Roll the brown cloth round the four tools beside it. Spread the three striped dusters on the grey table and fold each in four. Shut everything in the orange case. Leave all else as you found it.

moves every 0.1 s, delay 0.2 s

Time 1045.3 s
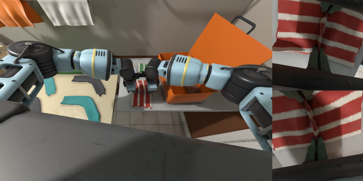C557 R523628331502600501498499600004e583551290 L497627331517599501502501400004e419546313 E509557

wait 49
R501502500 L499501500499500500500
R501499500
R500494500 L499498500
R500489500499499500500 L499492500
R500485500 L499487501499500500500
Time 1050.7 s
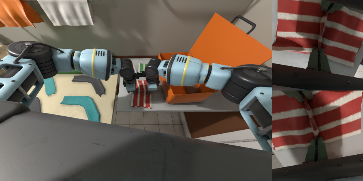C557 R523627331502600501498499600004e583550290 L497627331517599500502500400004e418546312 E509557

R499483501 L499485502
R498482503 L499483504
R497480505 L498481505
R496478506 L496479506
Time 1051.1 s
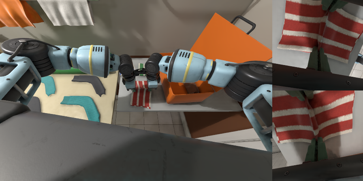C557 R522619332502600500497500600004e583547291 L497620332517599500502499400003e417543312 E509557

R495478507 L495478508
R494478508 L495478509e495487499
R494478509 L495478510e496486499
R495480512 L495479512e496489499
